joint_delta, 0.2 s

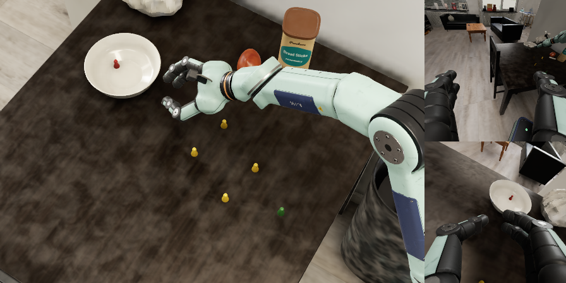R joints 38 11 -28 104 81 20 -40, 434 -829 854, 60 -49 -63, -44 -86 25, 27, tips 0 -26 177, 15 25 178, -15 24 178. L joints -27 -15 -14 122 28 45 9, 471 78 1107, 47 -77 -43, -82 -56 10, 152, tips 0 92 177, 15 -91 178, -15 -91 178. Torso joints 295. Camera 536 -55 2062, -12 -46 -88, -97 23 1

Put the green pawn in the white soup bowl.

R525442501584491571378500t500500500i500500500m500500500 L500500500501501499500500
